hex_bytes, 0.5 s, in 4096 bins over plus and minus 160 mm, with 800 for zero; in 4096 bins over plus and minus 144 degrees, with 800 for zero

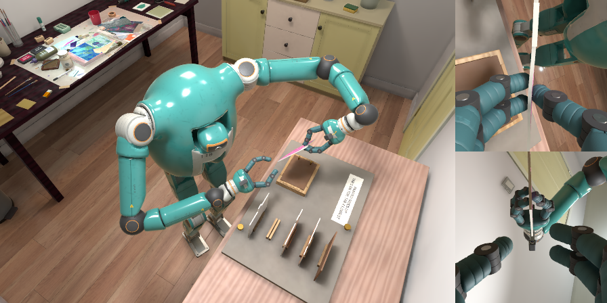R 160 903 673, 87 -29 39, -49 -51 71, 33, tips 0 -26 146, 12 25 147, -12 25 147. L 302 868 747, -65 76 9, -49 -51 70, 0, tips 0 8 145, 12 -8 146, -12 -8 146. Base. Camera 1100, 0 77 64, 100 0 0

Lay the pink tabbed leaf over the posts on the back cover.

81580CA97804805803DC280086E7FD8007987F88007987F87FB804800800800800FFF800800800800800800800800800800800800
